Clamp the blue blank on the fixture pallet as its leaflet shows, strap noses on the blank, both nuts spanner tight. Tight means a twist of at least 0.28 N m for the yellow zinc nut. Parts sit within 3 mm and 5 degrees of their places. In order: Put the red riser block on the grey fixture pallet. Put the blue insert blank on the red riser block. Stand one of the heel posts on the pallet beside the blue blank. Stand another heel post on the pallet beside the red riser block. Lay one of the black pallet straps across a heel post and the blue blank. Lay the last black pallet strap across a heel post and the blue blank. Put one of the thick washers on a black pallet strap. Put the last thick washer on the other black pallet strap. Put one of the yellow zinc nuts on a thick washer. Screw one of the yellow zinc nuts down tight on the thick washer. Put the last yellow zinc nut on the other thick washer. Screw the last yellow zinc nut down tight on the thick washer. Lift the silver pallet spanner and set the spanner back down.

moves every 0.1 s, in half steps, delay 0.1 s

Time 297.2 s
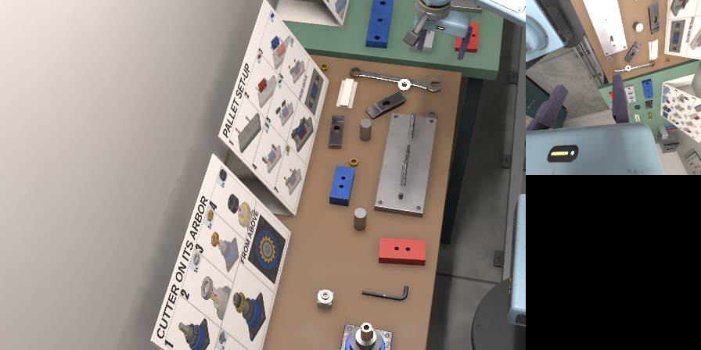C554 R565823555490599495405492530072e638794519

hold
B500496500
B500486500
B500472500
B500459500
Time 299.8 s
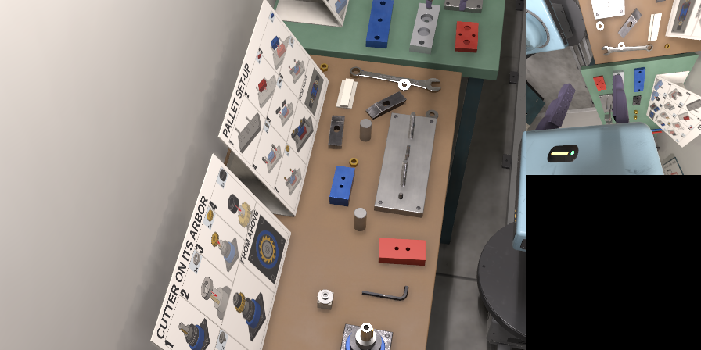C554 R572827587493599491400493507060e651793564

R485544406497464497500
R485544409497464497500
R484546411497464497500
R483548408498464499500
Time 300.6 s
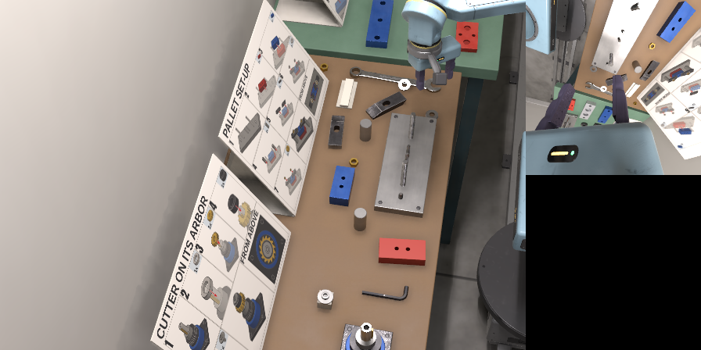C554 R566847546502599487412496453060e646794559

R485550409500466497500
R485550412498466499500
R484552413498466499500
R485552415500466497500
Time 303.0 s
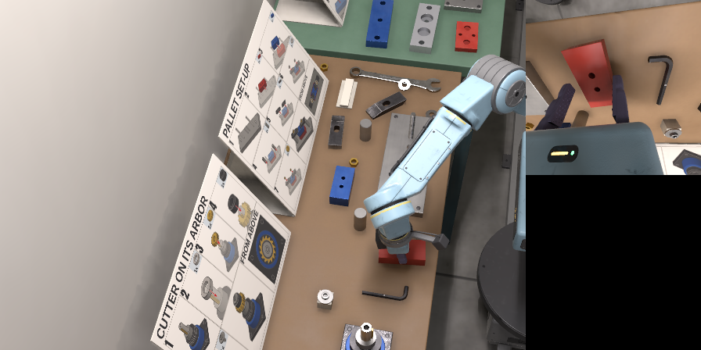C554 R554901474520598497491499400060e599823529

R500522503500500500460
R502512504500500500460
R499504504500500500460
R500500503500500500460
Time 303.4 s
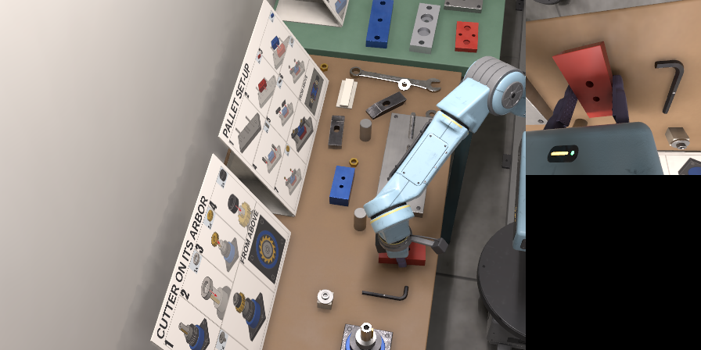C554 R554906475520598497491499400050e598824530

R500500503500500500490
R499500502500500500490
R499500502500500500490
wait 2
R498482499500498500500
R499460502500494500500
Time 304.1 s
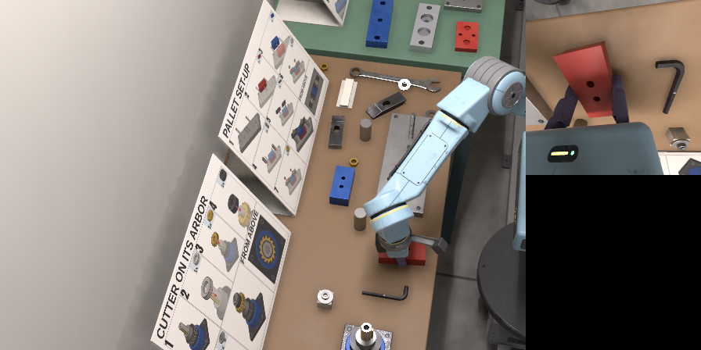C554 R554906475520598497491499400050e598824530

R503430515500484500500
R506408534502472501500
R512406554503462500500
R519416571501456498500e534458550
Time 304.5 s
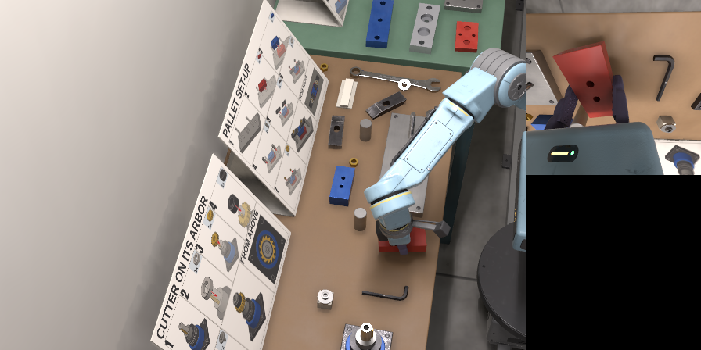C554 R554893479520598499503499400050e602819533

R522428583501454498500
R521434590502452501500
R524442593502450501500
R526450597503450500500
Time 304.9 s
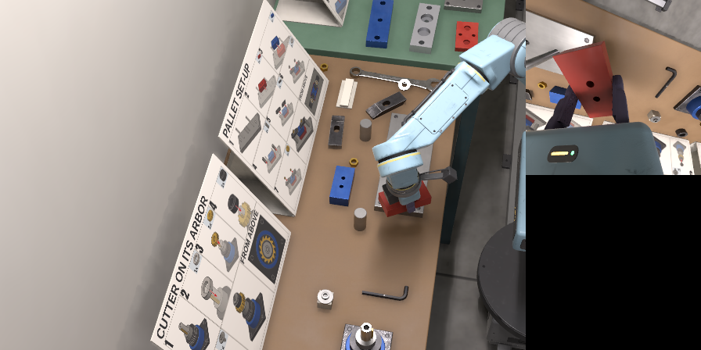C554 R558878496519598506537499407050e611810544

R525458601501448498500
R525468601501444498500
R525482604502442501500
R525498601502442501500
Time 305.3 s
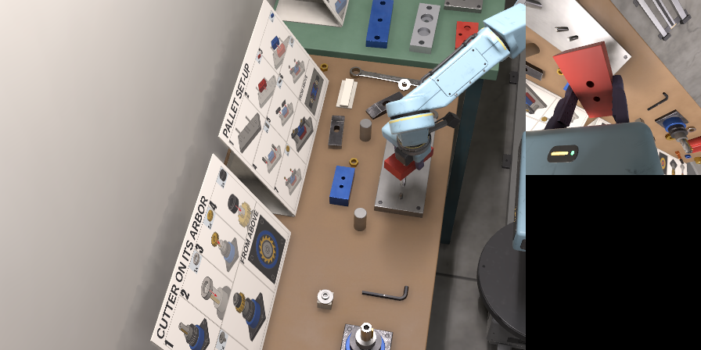C554 R564870518515598513570498429050e623802554

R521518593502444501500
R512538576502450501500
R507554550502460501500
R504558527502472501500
